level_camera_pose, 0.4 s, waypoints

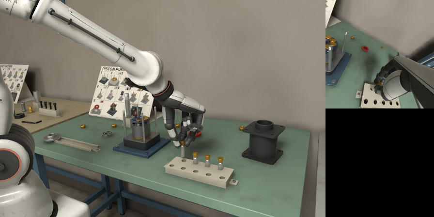R 43 338 772, 1 100 0, 78 -1 63, 4, tips 21 53 176, 33 76 178, 9 81 178, -14 58 85, -30 57 77. Base. Camera 432, -2 28 96, 100 5 0
R511585443501600500578499563004t500500500i500500500m500500500r500500500l500500500 B500500500

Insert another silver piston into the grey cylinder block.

R504570453500600500580500560000t500510497i499495498m500494497r499501495l500502496
